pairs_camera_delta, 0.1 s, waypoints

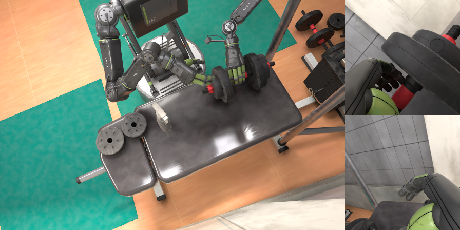R 131 -172 1070, 85 -9 52, 36 82 -45, 69, tips 15 5 124, 24 89 125, 6 89 126, -10 40 66, -22 39 59. L 281 -170 1276, 26 72 64, 7 -68 73, 76, tips 16 8 124, 21 -83 125, 4 -84 124, -12 -84 121, -27 -87 110. Base. Camera 1268, -10 -31 -95

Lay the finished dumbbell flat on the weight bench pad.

R: position x=+0 y=+0 z=+0 rotation rx=-0.4 ry=+0.1 rz=+0.8 grip=+1 thumb thumb_x=+0 thumb_y=+0 thumb_z=+0 index index_x=+0 index_y=+1 index_z=+0 middle middle_x=-1 middle_y=+0 middle_z=+0 ring ring_x=+0 ring_y=+0 ring_z=-1 little little_x=+0 little_y=+0 little_z=-1 | L: position x=-1 y=-12 z=-27 rotation rx=+0.0 ry=-0.5 rz=+0.1 grip=-5 thumb thumb_x=-2 thumb_y=-11 thumb_z=+0 index index_x=+0 index_y=-5 index_z=+0 middle middle_x=+0 middle_y=-5 middle_z=+1 ring ring_x=+0 ring_y=-4 ring_z=+1 little little_x=+0 little_y=-4 little_z=-1 | base forward=-1 left=+0 turn_left=+0.0
